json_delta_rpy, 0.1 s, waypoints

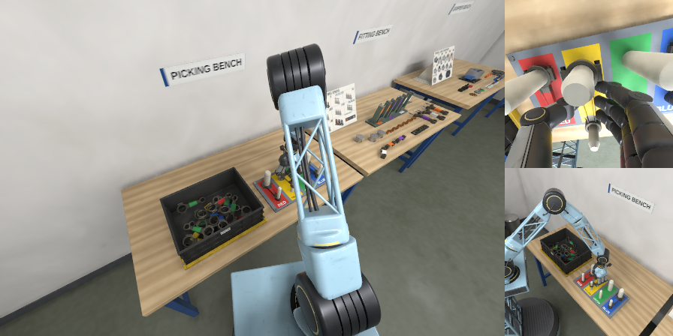R 666 -105 861, -7 0 -100, 16 -99 -1, 19, tips 0 -25 175, 30 16 178, 0 18 178, -30 23 177. Base. Camera 19 192 1669, 67 -10 -73, -15 -99 0

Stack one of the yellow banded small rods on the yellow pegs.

{"arm": {"position": {"x": -1.2, "y": -0.1, "z": -17.2}, "rotation": {"roll": 0.4, "pitch": -0.1, "yaw": 0.8}, "grip": 0.03, "thumb": {"thumb_x": 0.0, "thumb_y": 23.3, "thumb_z": -10.0}, "index": {"index_x": 0.0, "index_y": -13.0, "index_z": -5.3}, "middle": {"middle_x": 0.0, "middle_y": -13.7, "middle_z": -4.9}, "ring": {"ring_x": 0.0, "ring_y": -12.5, "ring_z": -4.6}}, "base": {"forward": 0.0, "left": 0.0, "turn_left": 0.1}}
